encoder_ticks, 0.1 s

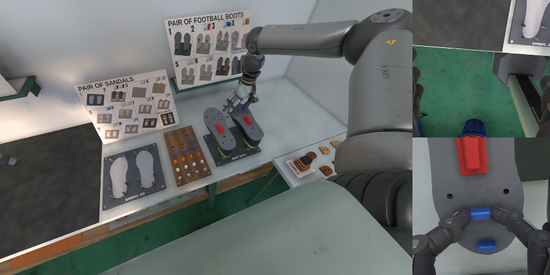R joints 111 47 -127 81 -70 18 33, 589 -387 147, 1 3 -100, 1 100 3, 19, tips 0 -20 144, 23 78 145, 0 17 147, -23 78 145. L joints -15 133 16 109 -70 37 -142, 453 424 333, 0 0 -100, 0 -100 0, 126, tips 0 76 145, 23 -74 147, 0 -74 147, -23 -74 147. Torso joints 761. Base. Head -21 53. Camera 124 -26 661, 56 -22 -80, -36 -93 0
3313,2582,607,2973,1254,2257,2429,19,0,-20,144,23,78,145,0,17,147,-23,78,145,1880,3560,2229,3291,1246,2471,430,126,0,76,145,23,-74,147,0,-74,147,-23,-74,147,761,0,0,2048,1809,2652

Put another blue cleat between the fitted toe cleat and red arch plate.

3313,2582,607,2974,1254,2257,2429,20,0,-21,144,23,77,145,0,17,146,-23,77,145,1880,3560,2229,3291,1246,2471,430,126,0,76,145,23,-74,147,0,-74,147,-23,-74,147,761,0,0,2048,1809,2651
